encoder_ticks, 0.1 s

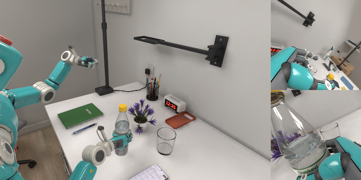R joints 23 28 -21 114 9 -37 106, 447 -87 864, 57 80 -21, 81 -58 0, 51, tips 7 -1 82, 13 61 84, 3 59 83, -9 60 81, -19 58 72. L joints 71 33 -3 73 105 -80 47, 429 154 1084, -22 -98 0, -98 22 0, 30, tips 10 -3 83, 10 -57 83, 4 -29 49, -7 -26 43, -14 -26 39. Torso joints 252. Camera 165 -572 1334, 51 73 -45, 83 -56 2
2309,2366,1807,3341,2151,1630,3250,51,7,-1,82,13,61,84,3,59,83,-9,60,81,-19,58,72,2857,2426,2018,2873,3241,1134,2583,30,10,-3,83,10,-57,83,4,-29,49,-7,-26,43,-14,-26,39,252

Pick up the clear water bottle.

2301,2435,1817,3470,2232,1567,3254,36,9,36,77,13,45,85,3,46,81,-8,53,80,-19,56,73,2855,2427,2019,2874,3241,1134,2583,34,10,-2,82,10,-60,83,4,-29,49,-7,-26,43,-14,-26,39,252
